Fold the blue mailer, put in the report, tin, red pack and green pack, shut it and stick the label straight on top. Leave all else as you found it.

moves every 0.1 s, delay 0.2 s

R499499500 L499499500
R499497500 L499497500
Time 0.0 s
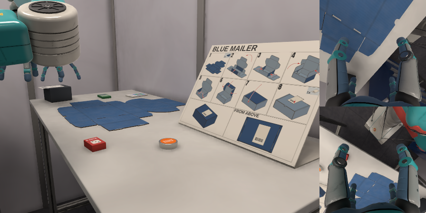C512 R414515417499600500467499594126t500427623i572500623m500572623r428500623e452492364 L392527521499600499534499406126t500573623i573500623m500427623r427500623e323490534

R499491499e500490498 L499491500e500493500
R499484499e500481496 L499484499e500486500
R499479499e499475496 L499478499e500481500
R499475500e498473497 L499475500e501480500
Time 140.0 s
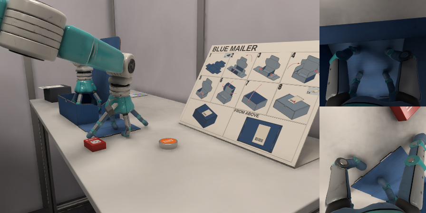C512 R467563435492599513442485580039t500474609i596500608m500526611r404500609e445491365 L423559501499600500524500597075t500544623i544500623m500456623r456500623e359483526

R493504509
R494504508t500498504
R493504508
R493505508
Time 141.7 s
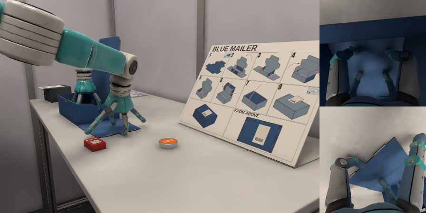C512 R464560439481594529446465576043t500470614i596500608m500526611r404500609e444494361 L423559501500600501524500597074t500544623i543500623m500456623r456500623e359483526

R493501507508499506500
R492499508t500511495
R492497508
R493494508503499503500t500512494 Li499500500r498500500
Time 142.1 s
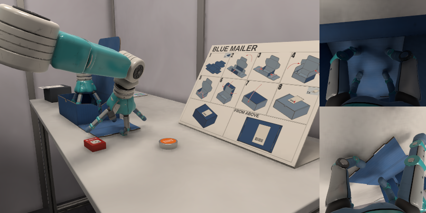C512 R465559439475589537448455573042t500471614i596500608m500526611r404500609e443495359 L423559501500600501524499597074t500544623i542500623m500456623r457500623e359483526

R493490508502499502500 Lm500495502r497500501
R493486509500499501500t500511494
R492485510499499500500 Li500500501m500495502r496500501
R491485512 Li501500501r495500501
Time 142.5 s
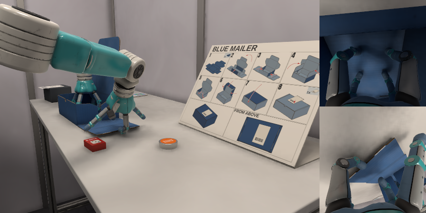C512 R464557439473588538449453572039t500474612i596500608m500526611r404500609e443494358 L423559502499600500524500597074t500544623i542500623m500456623r459500623e359483526

R490486513
R489487514t500503501 Li502500500r494500500
R490490513t500500503 Li503500500
R492495508t500497505 Lr493500500
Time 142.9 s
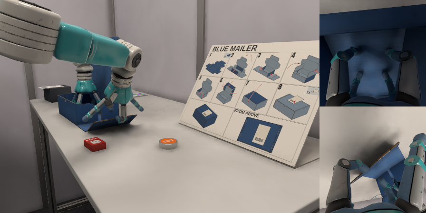C512 R462551442474589537448455573032t500481606i596500608m500526611r404500609e445491359 L423559502499600500524500597074t500544623i542500623m500456623r459500623e359483526

Rt500495506 Li503500500
Rt500494506 Li503500500
Rt500493506 Li504500500m500493501
Rt500493506 Lr498500501
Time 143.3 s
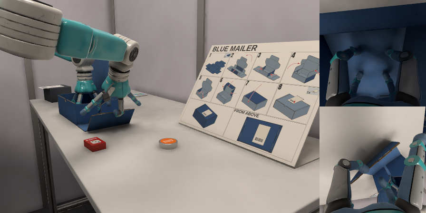C512 R461548444474589537448455572033t500480607i596500608m500526611r404500609e445490360 L423559501499600500524500597073t500544623i542500623m500457623r455500623e359483526

R496503504t500494506
R496503504t500496506
Rt500497505 Lm500492502r499500501
Li502500501
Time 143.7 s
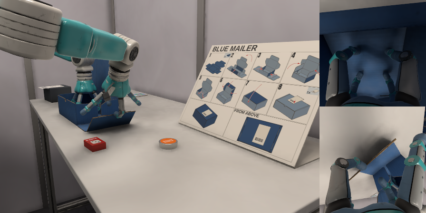C512 R461547444474589537448455572040t500473610i596500608m500526611r404500609e445490359 L423559501499600500524500597073t500544623i544500623m500457623r454500623e359483526

Rt500500503
Rt500502502
R495503505501500501500t500503502 Lm500491501r500500501
R495503504499500500500t500504501 Li501500500
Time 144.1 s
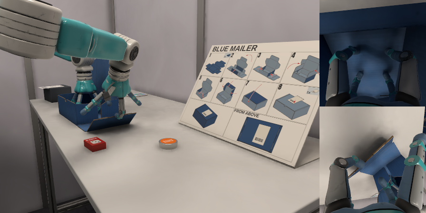C512 R461547444474590536448455573044t500469613i596500608m500526611r404500609e445489359 L423559501499600500524500597073t500544623i545500623m500457623r454500623e359483526

R496502503497500499500t500505501
R500503498495499497500t500505500 Lm500490501
R504506491494499496500m500501500 Lr501500500
R509505486493499494500t500502499 Li500500501
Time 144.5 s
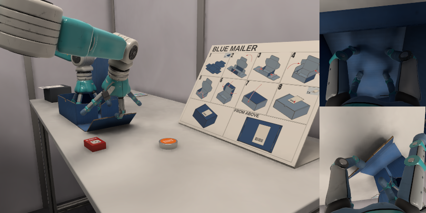C512 R461547443476591534447458574042t500471613i596500608m500526611r404500609e445489360 L423559501500600500524500597073t500544623i545500623m500457623r455500623e359483526

R512499484491497493500t500500498
R511496486491493493500t500497498m500502500 Li499500500
R509497489494489494500t500498499m500499500 Li499500500
R508498489497486495500t500496500m500503500 Lm500490500
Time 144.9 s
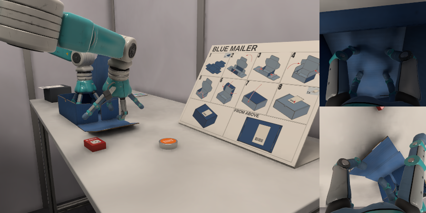C512 R465549437484596521441474576040t500474612i596500608m500527611r404500609e447485360 L423559501499600500524500597074t500544623i545500623m500457623r455500623e359483526

R508498489498484495500t500499500m500501500 Lm500489500r502500500
R508499489498483495500t500496501m500504501
R508499490498483495500t500498500m500502500 Li498500500
R509499489497483495500t500497501m500504502 Lm500490501
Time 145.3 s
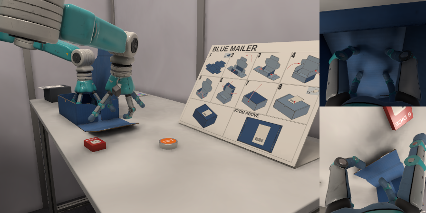C512 R468548432488598514424482562045t500471611i596500608m500529611r404500609e447483359 L423559501499600500524500597074t500544623i546500623m500456623r455500623e359483526

R508499489497483495500t500498501m500502501 Li497500501r502500501
R508499490498483496500t500497503m500504503
R508499490498484496500t500498502m500501501 Lr503500501
R508499490498485495500t500497503m500504504
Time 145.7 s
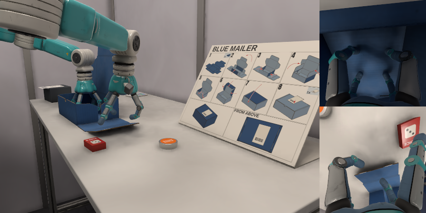C512 R472548427492599507409490541051t500468613i596500608m500532613r404500609e447481358 L423559501499600500524500597075t500544623i546500623m500456623r455500623e359483526

R507499490498484495500m500503503 Li496500500
R506500492498487497500 Lm500491501
R503500496
Li495500500
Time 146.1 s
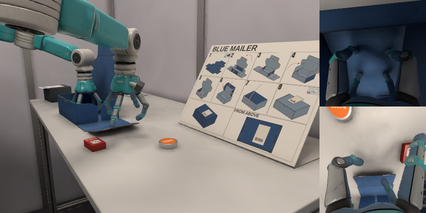C512 R475548423497600504402496521058t500465616i596500608m500536616r404500609e448480357 L423559501499600501524500597075t500544623i546500623m500455623r455500623e359483525

Lm500492501r503500500
hold
Rt500497502i498500502m500502502r501500501 Li494500500r504500500
Rt500488506i493500506m500511506r507500505
Rt500475508i484500511m500519507r515500510
Rt500470505i480500512m500527505r520500512 Li494500500
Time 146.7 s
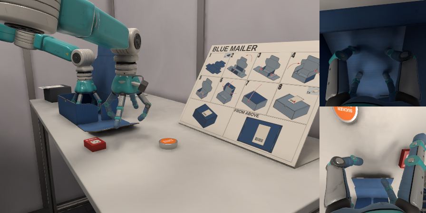C512 R476548422498600503401497516061t500464617i596500609m500537617r404500609e448480356 L423559501499600500524500597075t500544623i545500623m500455623r455500623e359483526

Ri483500509m500525501r516500509 Lm500493501
Rt500489498
Rt500495498
Rt500497499m500502499
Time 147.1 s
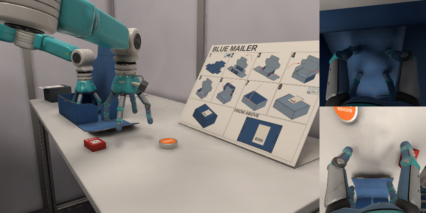C512 R476548422498600503401497516120t500432625i577500621m500566625r423500621e448480356 L423559501499600500524500597075t500544623i544500623m500455623r455500623e359483526

hold
Rr501500500 Lr505500500
R502506498500500499500 Lm500494501
R504516496498500498500
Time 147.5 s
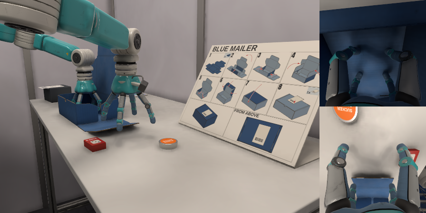C512 R476548422498600503401497516126t500427623i573500623m500572623r427500623e448480356 L423559501499600500524500597075t500544623i544500623m500455623r455500623e359483526

R504523495 Lm500494502
R503524498499500499500 Lr505500501
R501520499499500499500 Lm500495502
R500513500
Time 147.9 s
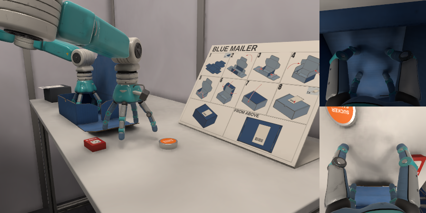C512 R477557421500600501401499516126t500427623i573500623m500573623r428500623e447484358 L423559501499600500524500597075t500544623i543500623m500455623r456500623e359483526

R498506504 Lm500495501
R495502507 Li500500501r504500500
R494500509
R495499508 Li501500501
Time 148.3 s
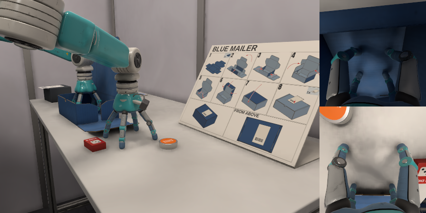C512 R476561421500600500401500516126t500427623i574500623m500573623r428500623e446486359 L423559501500600500524500597075t500544623i541500623m500455623r456500624e359483526

R496498506502500501500i498500500 Li502500501m500496501r503500500
R496497506504500503500i498500501 Li503500500
R496496507507500505500
R495495508509500506500r497500499 Li504500500
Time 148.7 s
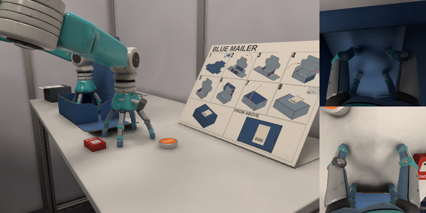C512 R475560423499600501401499516126t500427623i573500623m500571624r429500624e446486360 L423559501499600500524500597075t500544623i541500623m500455623r456500623e359483526

R494496509510500507500 Li504500500r503500500
R493496510510500507500m500503499 Li505500501
R492496511509500506500r496500498 Lm500497501
R492497511508500505500m500503499
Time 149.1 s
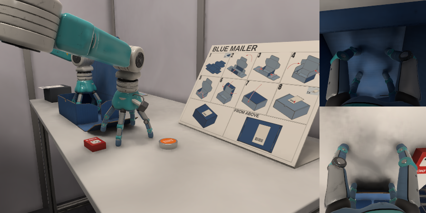C512 R473558426490598514402488515126t500427623i573500623m500571624r430500624e446487357 L423559501500600500524500597075t500544623i542500623m500455623r456500623e359483526

R494495510508500505500i499500500m500501500r497500499 Li505500501r502500500
R493495510509500506500t500501500i497500500m500499500r499500499 Li505500500
R492493512509500506500t500504501i494500502m500494502r506500502 Li506500500
R490490514508500505500t500512503i482500505m500482505r519500505
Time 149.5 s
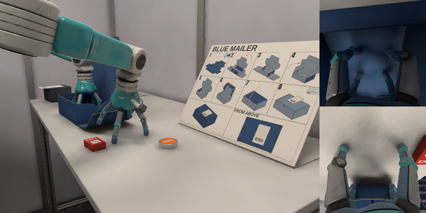C512 R470556430481595526403478513126t500427623i573500623m500573623r426500623e445489356 L423559501499600500524500597075t500544623i542500623m500455623r457500623e359483526

R488486517506500504500t500521504i469500505m500469505r532500505 Lm500498501r502500500
R487482519504500503500t500531502i453500499m500453499r547500498
R486479521504499503500t500522500i467500497m500466497r533500497
R484479522504499503500t500522496i469500490m500469489r530500489
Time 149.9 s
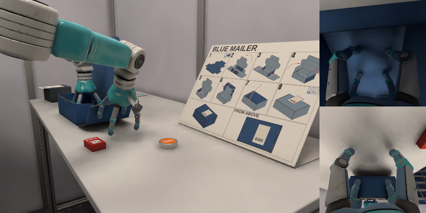C512 R465552437475590535405469511092t500444627i550500628m500550628r451500628e445490355 L423559501499600500524500597075t500544623i545500623m500455623r456500623e359483526

R487485517503500502500t500488496i524500497m500524497r472500496 Lr501500500
R494493508t500475497i539500499m500539499r451500496
Rm500541500r445500494 Lm500499501
Rm500520498r460500489 Li503500501
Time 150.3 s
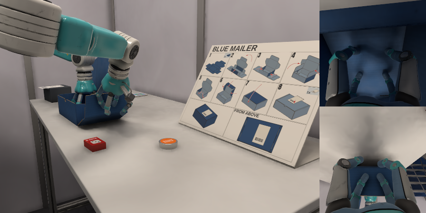C512 R460545445472587540407466509062t500457624i533500624m500532624r467500623e445489358 L423559501499600500524500597075t500544623i545500623m500455623r456500623e359483526

Ri507500499r475500491
Rt500499500r486500494 Lr501500501
Rr496500499
Rt500502500i499500500m500499500r502500502
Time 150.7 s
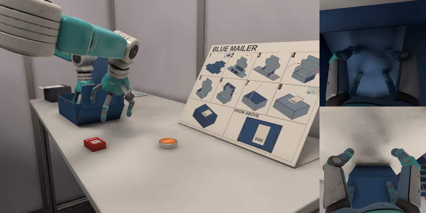C512 R460545445472587540407466509109t500439623i561500623m500561623r420500615e445489358 L423559501499600500524500597075t500544623i545500623m500455623r456500623e359483525

R491496504t500504500i496500500m500496500r517500507 Lm500500502
R478489509501499501500i495500500m500495500r520500507
R467487511t500507500i495500500m500494500r523500505 Li502500501
R462488510t500504500i499500500m500499500r508500502 Lr500500501
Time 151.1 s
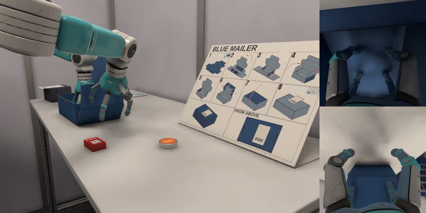C512 R457544446472587540407466509104t500442623i559500623m500559623r428500619e445488358 L423559501499600500524500597075t500544623i545500623m500455623r456500623e359483525

R461491508t500504501i486500500m500485500r515500502 Lm500500501
R464493508t500516500i467500496m500468496r530500499
R471497512t500529496i453500487m500453487r547500490
R480501516t500532491i460500484m500460484r543500483 Lm500501501
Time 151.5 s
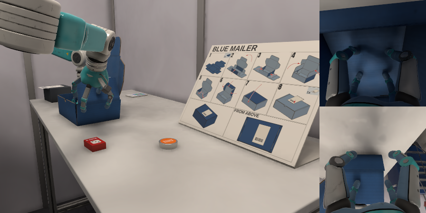C512 R441539450471587541407465508088t500448624i549500623m500548623r448500624e446488357 L423559501499600500524500597075t500544623i545500623m500455623r457500623e359483526

R486505517500500501500t500488500i523500503m500523503r478500501
R489508516m500537510r457500507 Li502500500
R491509514498500499500i535500508m500535508r450500505 Lr499500500
R491510514495500496500r460500498
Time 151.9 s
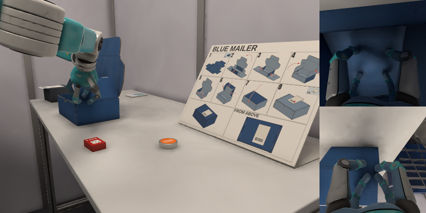C512 R433540456471587541407465508047t500464622i525500620m500525619r476500619e445489362 L423559501499600500524500597075t500544623i545500623m500455623r457500623e359483526

R491512513490500494500t500498500r474500496 Li501500500
R492512511487500491500 Lm500501501
R495508508489500492500r498500500
R498503504r507500502
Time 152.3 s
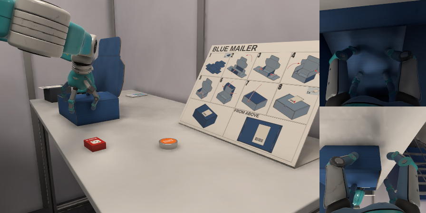C512 R429544461477592533405472512086t500450623i549500623m500549623r430500619e445489370 L423559501499600500524500597075t500544623i545500623m500455623r456500623e359483526

R501501501498500499500r512500503
R500500500r515500504
Rr517500504
Rr518500503 Li500500501m500502501
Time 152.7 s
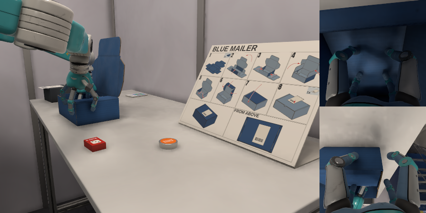C512 R428546463482595526403479513086t500450623i549500623m500549623r432500620e444487377 L423559501499600500524500597075t500544623i545500623m500455623r456500623e359483526

Rr517500502
Rr515500501 Lr498500501
Rt500498500r507500500
Rt500505500i489500499m500489499r510500499
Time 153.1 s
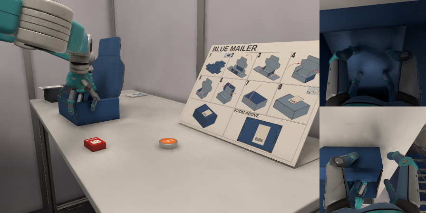C512 R428546463482595526403479513086t500450623i549500623m500549623r448500623e444487378 L423559501499600500524500597075t500544623i545500623m500455623r456500623e359483526

Rt500513499i479500497m500479497r518500498
R501500499t500522497i469500493m500469493r529500495
R500501498499500500500t500519497i475500494m500475494r526500495 Li499500500r498500500
R500501498498500499500t500510498i487500496m500487496r515500496
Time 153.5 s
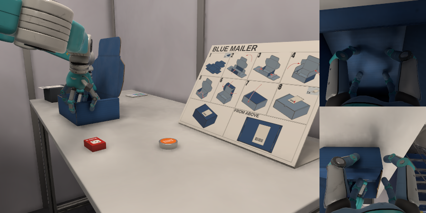C512 R428546463482595526403479513066t500456623i535500622m500535622r459500622e444487378 L423559501499600500524500597075t500544623i545500623m500455623r456500623e359483525

R501501499498499499500t500502500i499500500m500500501r501500500
R502502499498499498500t500497501i510500502m500511503r490500502
R501503498497500498500t500495502i515500503m500516504r486500503 Lm500502501
R500505498497500498500t500498501i510500502m500511502r490500503
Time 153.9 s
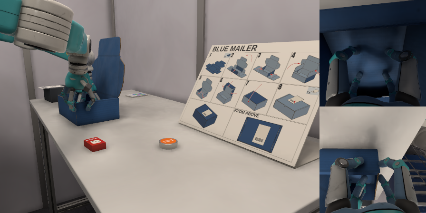C512 R428546461483596523403480513048t500464622i527500620m500526620r473500620e444487377 L423559501499600500524500597075t500544623i545500623m500456623r456500623e359483525

R500506498497500498500t500500501m500505501r494500502 Lr498500501
R500507498497500498500t500501500i498500500m500497500r501500500
R501508499497500498500t500505499i491500499m500491499r509500499
R501509500496500498500t500506498i490500498m500490498r512500498
